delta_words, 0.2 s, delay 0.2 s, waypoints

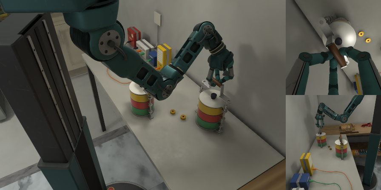R 304 607 770, 13 99 8, -85 7 52, 11, tips 0 -9 147, 20 12 153, -7 4 147. Base. Camera 860, -2 66 75, 100 4 0

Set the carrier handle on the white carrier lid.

R right 2 down 12 away 2 tipnear 4 tipleft 8 close 11t500506497i473484483m513492491
